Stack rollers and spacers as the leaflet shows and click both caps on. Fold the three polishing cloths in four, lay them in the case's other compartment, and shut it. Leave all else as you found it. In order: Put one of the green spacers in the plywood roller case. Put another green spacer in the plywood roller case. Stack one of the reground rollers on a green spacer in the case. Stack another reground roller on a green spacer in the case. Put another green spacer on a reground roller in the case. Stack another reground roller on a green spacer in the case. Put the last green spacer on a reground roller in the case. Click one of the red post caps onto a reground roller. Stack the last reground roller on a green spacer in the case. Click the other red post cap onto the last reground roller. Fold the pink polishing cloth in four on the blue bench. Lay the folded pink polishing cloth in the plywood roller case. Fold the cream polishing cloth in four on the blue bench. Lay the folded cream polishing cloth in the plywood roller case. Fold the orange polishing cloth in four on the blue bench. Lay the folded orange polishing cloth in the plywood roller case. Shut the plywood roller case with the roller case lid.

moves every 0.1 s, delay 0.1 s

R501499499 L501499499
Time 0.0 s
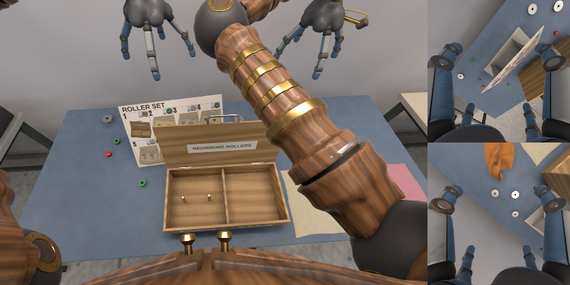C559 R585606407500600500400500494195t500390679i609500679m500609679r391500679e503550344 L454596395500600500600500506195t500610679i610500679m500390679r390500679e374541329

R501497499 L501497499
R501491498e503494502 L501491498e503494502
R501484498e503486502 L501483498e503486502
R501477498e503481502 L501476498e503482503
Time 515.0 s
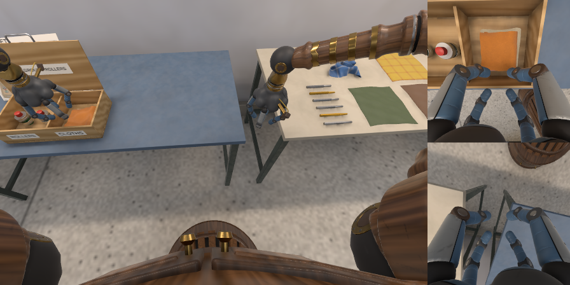C559 R554662378500600500411500546055t500463679i537500679m500537679r463500679e632541329 L330656385499599512567492574058t500539679i539500679m500461679r461500679e335546280

L502481471
L502487478
L502491486
L502495493
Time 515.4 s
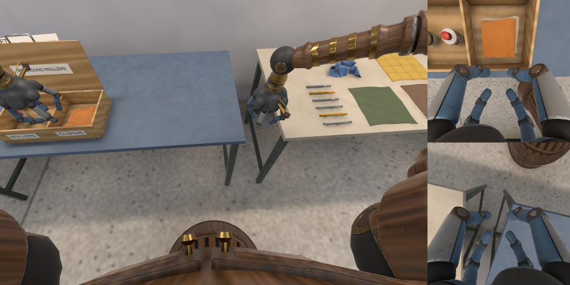C559 R554662378500600500411500546055t500463679i537500679m500537679r463500679e632541329 L331648374499599512567491574058t500539679i539500679m500461679r461500679e332538269

hold
hold
L499494503501500500500t500498500i498500500m500502500r502500500
L496488507503500500500t500492500i492500500m500507500r508500500
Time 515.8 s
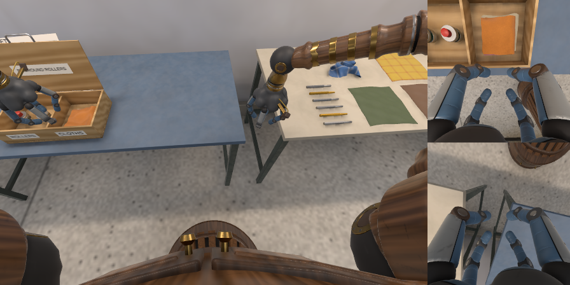C559 R554662378500600500411500546055t500463679i537500679m500537679r463500679e632541329 L331647372500599512567491574058t500539679i539500679m500461679r461500679e332537267

L493483511504500501500t500494500i495500500m500505500r505500500
L491479516505500501500t500495498i491500497m500508497r508500497
L488472522506500500500t500498500i498500500m500502500r502500500
L485468525507500500500t500496501i496500501m500504501r504500501
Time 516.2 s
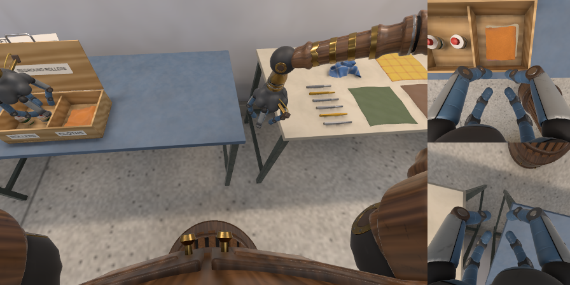C559 R554662378500600500411500546055t500463679i537500679m500537679r463500679e632541329 L328640378499598517567488573045t500532678i533500678m500467678r467500678e333536267

L485467526508500501500t500498501i498500501
L485467525508500501500t500497500i497500500m500504500r503500500
L485466525508500501500t500492497i489500495m500511495r511500495
L485466526508500501500t500499500i499500500m500501500r502500500
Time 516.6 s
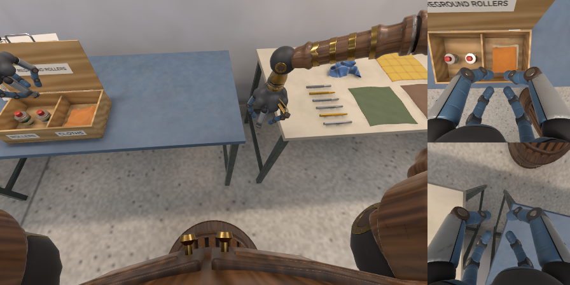C559 R554662378500600500411500546055t500463679i537500679m500537679r463500679e632541329 L321626390499596528567480571039t500529679i529500679m500471679r471500679e333535269

L485466527509500501500m500499501r499500501
L485467527509500501500
L484470527508500501500
L485472529508500501500
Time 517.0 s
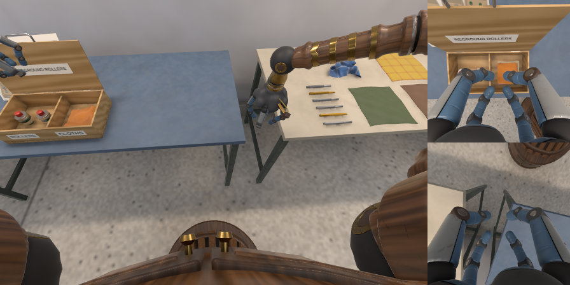C559 R554662378500600500411500546055t500463679i537500679m500537679r463500679e632541329 L313612403499592539567472568035t500528679i527500678m500473679r473500679e335535273

L485477532509500501500
L484481534510500502500
L484486536510499502500
L485489538509499501500
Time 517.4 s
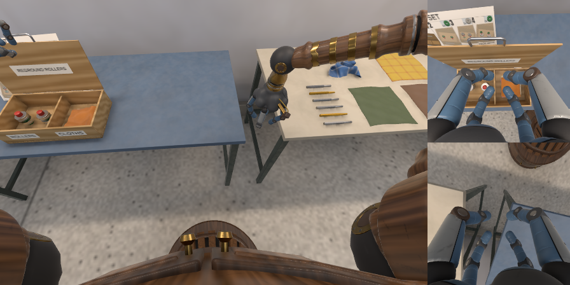C559 R554662378500600500411500546055t500463679i537500679m500537679r463500679e632541329 L306602418498586550568464564036t500528679i528500679m500473679r472500679e337539281

L487492534508500501500
L489494528507500502500
L492495520506499502500
L495496514505499501500
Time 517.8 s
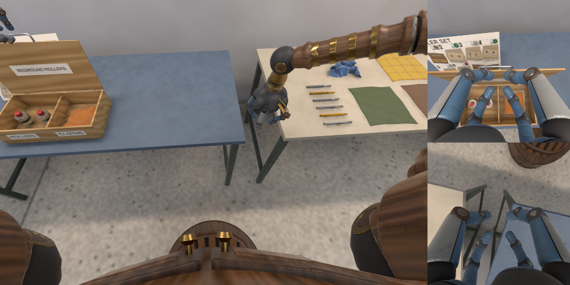C559 R554662378500600500411500546055t500463679i537500679m500537679r463500679e632541328 L299598433498580559568458560036t500528679i528500679m500473679r472500679e342545294

L498497506
hold
hold
hold
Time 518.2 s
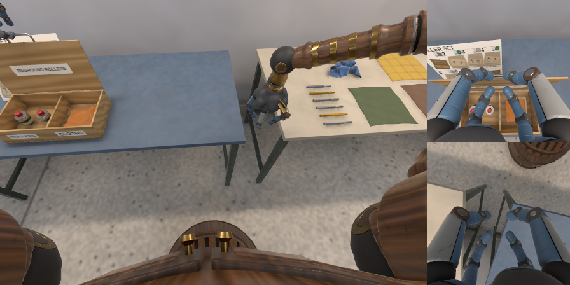C559 R554662378500600500411500546055t500463679i537500679m500537679r463500679e632541328 L298597438497578563568455558036t500528679i528500679m500473679r472500679e343547298

hold
L502502501
L501506504
L501509507
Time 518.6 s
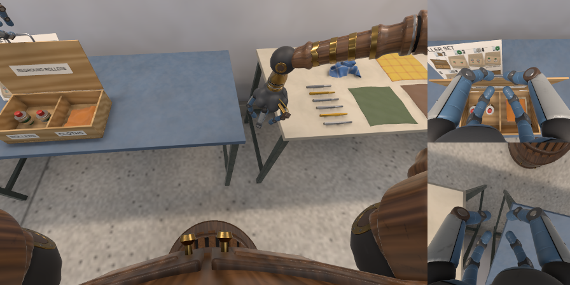C559 R554662378500600500411500546055t500463679i537500679m500537679r463500679e632541329 L298598438497578563568456559036t500528679i528500679m500473679r472500679e344548298

L501510508500499501500t500499500
L500511507
L501510506501499500500
L501508504501499500500
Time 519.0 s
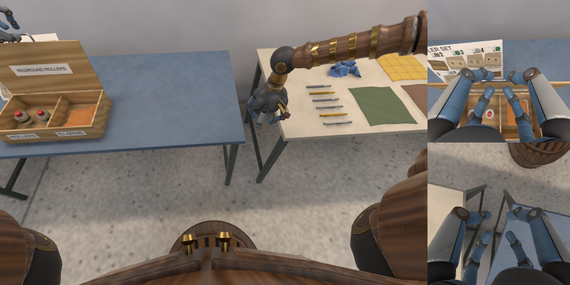C559 R554662378500600500411500546055t500463679i537500679m500537679r463500679e632541328 L297603442496578562568456559035t500527679i528500679m500473679r472500679e346551303

L501505503t500499500i498500500m500502500r502500500
L502503502t500497499i496500498m500505498r505500498
L502502501t500499500i498500500m500502500r502500500
hold
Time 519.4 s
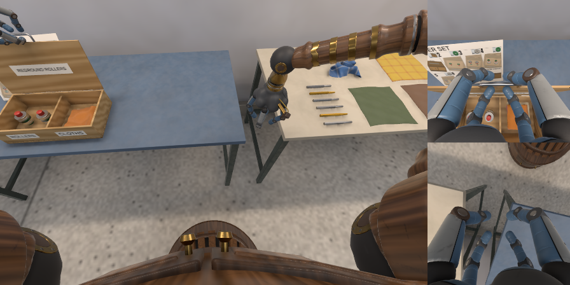C559 R554662378500600500411500546055t500463679i537500679m500537679r463500679e632541328 L297606444496578563567455559032t500526679i526500678m500474679r474500679e348554306

hold
Lt500498500i498500500m500502500r502500500
Lt500495500i495500500m500505500r505500500
Lr505500500
Lt500495500i495500500m500505500r505500500
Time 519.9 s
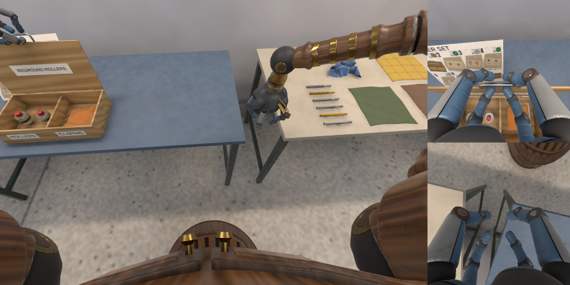C559 R554662378500600500411500546055t500463679i537500679m500537679r463500679e632541328 L297607445496578563567455559027t500523679i524500679m500476679r476500679e349554307

Lt500495500i495500500m500505500r506500500
Lt500495500i495500500m500505500r506500500
Lt500495500i495500500m500505500r506500500
Lt500495500i495500500m500501500r501500499
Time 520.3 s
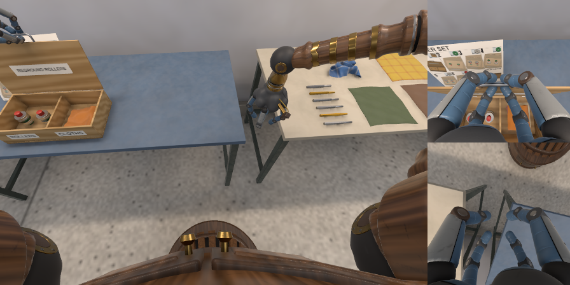C559 R554662378500600500411500546055t500463679i537500679m500537679r463500679e632541328 L297607445496578563567456559016t500517679i518500679m500482679r482500680e349554307

Lt500501500i495500500
Lt500501500m500500499
Lt500496498i495500497m500508497r509501497
Lt500491496i491500494m500513494r514501494
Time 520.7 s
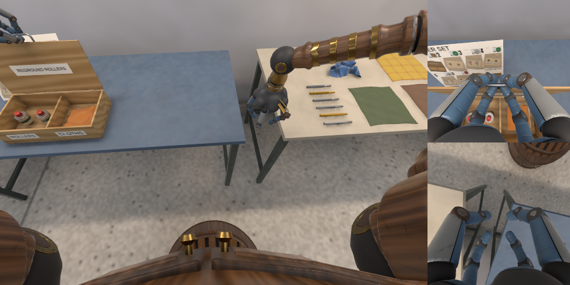C559 R554662378500600500411500546055t500463679i537500679m500537679r463500679e632541328 L297607445496578563567456559014t500516679i514500680m500482680r482499679e349554307

Lt500489495i487500492m500516492r517501492
Li488499492m502513492
Lt500493496m502511493
Li490500494r512502493
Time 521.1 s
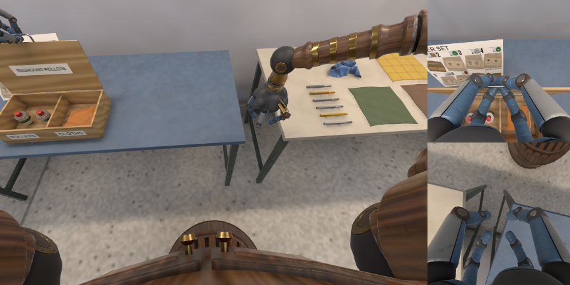C559 R554662377500600500411500546055t500463679i537500679m500537679r463500679e632541328 L297608445496578563567456559004t500511678i511500677m499487678r488499678e349554307

Lm502511494
hold
Lt500495497i492500495m502509495r510502494
Lt500497498i494500497m502507496r508502496
Lt500496498i494500496m502508496r509502495
Lt500495497i492500495m503510495r511502494
L502495495t500494496i490500494m503511494r513503493
L503495492500499500500
L502494489501499500500
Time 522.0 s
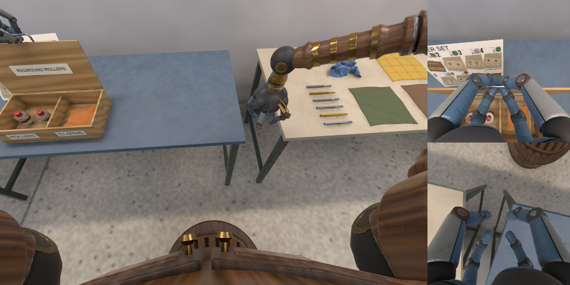C559 R554662377500600500411500546055t500463679i537500679m500537679r463500679e632541328 L297607444496578563567456559004t500511677i511500677m499487678r488499678e348554306

L503494485
L503494481502500500500r512503493
L503495478e488493476
L503496474502500500500t500495497i492500495m502509495r510503494
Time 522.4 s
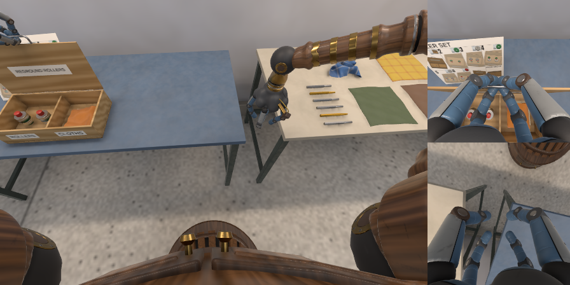C559 R554662377500600500411500546055t500463679i537500679m500537679r463500679e633541328 L297607439495577564567455559004t500511677i511500677m499487678r488499678e342552296

L504496472502500500500t500494497i490500494m502511494r512502493
L504498471502501500500
L504499472503501500500t500495497i492500495m502509495r510502494
L504500472i491500495m502510495r511502494
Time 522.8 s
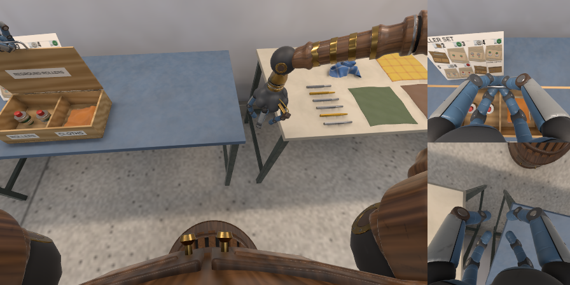C559 R554662377500600500411500546055t500463679i537500679m500537679r463500679e633541328 L298607428494574566567453558003t500511677i511500677m500488678r488499678e335548281

L504502472502500499500i492500495m502508495r509502494
L504503472502500500500t500496498i494500496m502507496r508502495
L504504472502501500500t500497498i494501497m502506496r507502496
L504504473502501500500
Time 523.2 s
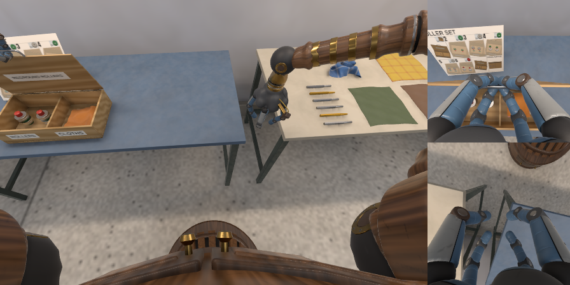C559 R554662378500600500411500546055t500463679i537500679m500537679r463500679e633541328 L299609417494572569567451556003t500511677i511499677m500488678r488499678e331546267

L504505474502500500500
L504506474502500500500
L504507474502501499500
L504508474503501499500t500495498i493500496m501508496r508502495
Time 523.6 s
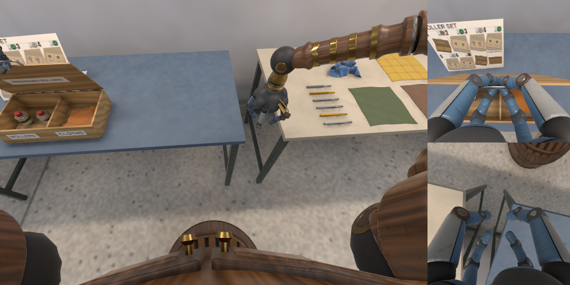C559 R554662378500600500411500546055t500463679i537500679m500537679r463500679e633541328 L300613406494570572567450555004t500511677i511500677m500487678r488499678e328547254

L504509475503500500500t500495497i492500495m501509495r510502494
L504510475502500500500t500494497i490500494m501511494r511502493
L504510476502500500500
L503511476502500500500r511502494
